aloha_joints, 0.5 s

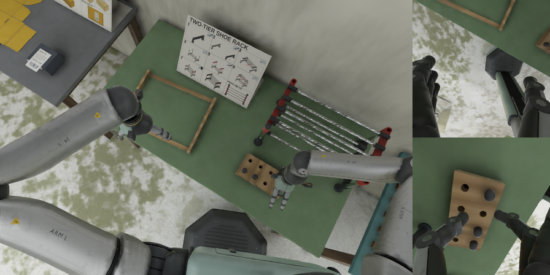R joints 83 30 -123 112 -58 -19 -7, 385 -149 119, 0 -1 -100, -100 8 0, 38, tips 0 -28 145, 23 101 131, 0 27 146, -23 102 129. L joints -22 129 23 123 -66 27 -126, 429 362 444, -1 0 -100, 0 -100 0, 126, tips 0 76 145, 23 -74 147, 0 -74 147, -23 -74 147. Torso joints 900. Base. Camera 203 122 1260, 28 5 -96, 14 -99 -1
[-0.383, 2.249, 0.404, 2.139, -1.155, 0.476, -2.203, 1.00, 0.000, 0.076, 0.145, 0.023, -0.074, 0.147, 0.000, -0.074, 0.147, -0.023, -0.074, 0.147, 1.444, 0.530, -2.141, 1.963, -1.019, -0.335, -0.117, 0.30, 0.000, -0.028, 0.145, 0.023, 0.101, 0.131, 0.000, 0.027, 0.146, -0.023, 0.102, 0.129, 0.900, 0.000, 0.000, 0.000]

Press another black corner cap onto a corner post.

[-0.385, 2.250, 0.404, 2.138, -1.154, 0.475, -2.203, 1.00, 0.000, 0.076, 0.145, 0.023, -0.074, 0.147, 0.000, -0.074, 0.147, -0.023, -0.074, 0.147, 1.373, 0.548, -2.173, 1.955, -0.964, -0.411, -0.087, 0.30, 0.000, -0.029, 0.145, 0.023, 0.103, 0.129, 0.000, 0.027, 0.147, -0.023, 0.103, 0.129, 0.900, 0.000, 0.000, 0.000]
